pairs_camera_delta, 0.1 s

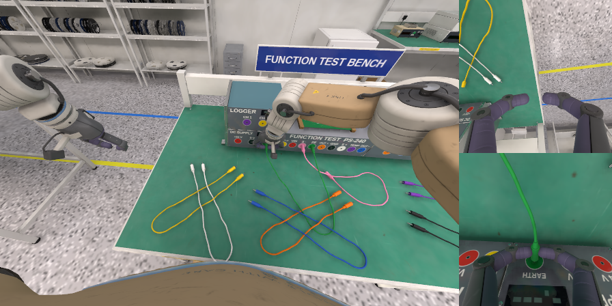R 153 -20 655, 3 33 94, -100 -7 5, 7, tips 0 -12 129, 0 11 130. L -334 -14 457, 6 40 92, -98 -15 13, 19, tips 0 18 130, 0 -17 130. Base. Camera 1384, 0 -64 -77

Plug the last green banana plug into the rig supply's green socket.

R: position x=+1 y=-5 z=+4 rotation rx=+0.1 ry=+0.1 rz=+0.0 grip=-7 thumb thumb_x=+0 thumb_y=+13 thumb_z=-8 index index_x=+0 index_y=-20 index_z=-14 | L: position x=+0 y=+0 z=+1 grip=-1 thumb thumb_x=+0 thumb_y=+0 thumb_z=+0 index index_x=+0 index_y=+0 index_z=+0 | base forward=+0 left=+0 turn_left=+0.0
